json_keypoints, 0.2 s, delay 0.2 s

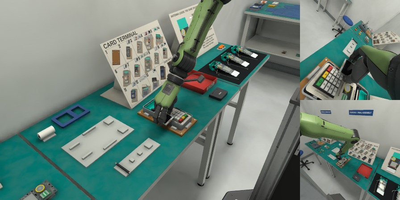R 225 -484 874, 1 -14 -99, 100 8 0, 51, tips 15 14 124, 23 80 125, 6 80 125, -10 43 56. Base. Camera 804 -78 1443, -63 -52 -57, -64 77 0
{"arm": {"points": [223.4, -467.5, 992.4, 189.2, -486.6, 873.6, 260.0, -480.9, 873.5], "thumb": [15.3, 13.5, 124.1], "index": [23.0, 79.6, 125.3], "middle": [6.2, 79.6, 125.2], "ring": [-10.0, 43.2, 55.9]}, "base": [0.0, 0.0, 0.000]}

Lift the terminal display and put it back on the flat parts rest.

{"arm": {"points": [220.8, -467.9, 991.2, 193.4, -486.2, 872.4, 249.6, -481.6, 872.1], "thumb": [14.7, 27.4, 122.1], "index": [22.1, 71.3, 124.3], "middle": [6.2, 72.1, 123.7], "ring": [-10.0, 43.3, 55.9]}}
